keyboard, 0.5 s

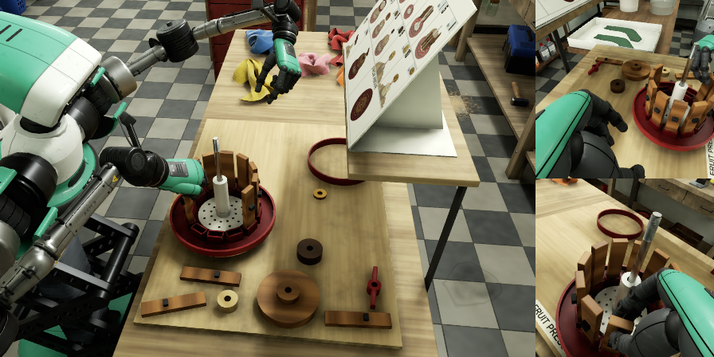R -183 664 728, -13 92 38, 95 0 32, 10, tips 15 32 124, 23 56 126, 6 57 125, -10 43 56, -22 42 51. L -12 586 990, -51 81 -29, -49 0 87, 28, tips 15 -17 124, 15 -77 126, 6 -43 74, -10 -40 66, -22 -39 60. Base. Camera 826, -1 66 75, 100 1 0

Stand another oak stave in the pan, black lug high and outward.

R> a2 r26 z21 thumb 0 -9 0 index 0 13 0 middle 0 11 0 ring 0 -2 4 little 0 -2 3
